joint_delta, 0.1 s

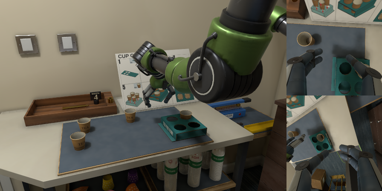R joints -4 2 116 44 -88 128, 498 -93 1065, 9 18 -98, -39 -90 -20, 26, tips 0 -22 146, 12 21 146, -12 21 146. L joints -1 12 81 43 -80 71, 613 130 928, 38 -5 -92, -15 -99 0, 59, tips 0 39 145, 12 -37 146, -12 -38 147. Torso joints 776. Base. Camera -83 502 1257, 85 -38 -36, -41 -91 -2

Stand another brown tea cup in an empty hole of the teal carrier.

R500500501500500500500t500500500i500500500m500500500 L560542438502530490501t500500500i500500500m500500500
